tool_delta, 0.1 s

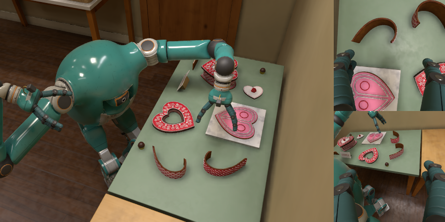R -382 735 708, 87 50 2, -5 13 -99, 126, tips 0 -75 146, 12 74 147, -12 74 147. L 181 876 757, -7 93 -36, -95 5 31, 126, tips 0 75 145, 12 -74 147, -12 -74 147. Base. Camera 1838, -1 73 69, 100 2 0

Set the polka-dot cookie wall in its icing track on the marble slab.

R500500500500500500500 L500500500500500500500 B518510446
